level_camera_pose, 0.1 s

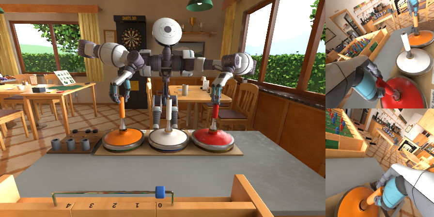R -238 217 877, 1 100 -1, -80 1 -60, 23, tips 23 36 153, 30 79 154, 6 80 155. L 319 221 884, 1 100 0, 60 -1 80, 23, tips 22 -36 153, 30 -82 155, 5 -77 154. Base. Camera 505, 0 29 96, 100 -1 0
R441554469501600499420501440023t500500500i500500500m500500500 L580555471501600500560499580023t500500500i500500500m500500500 B500500500

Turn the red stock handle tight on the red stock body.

R441554470500600500402500480007t499512497i499491497m501492497 L580555472501600500583499555008t500488497i499512497m500503499
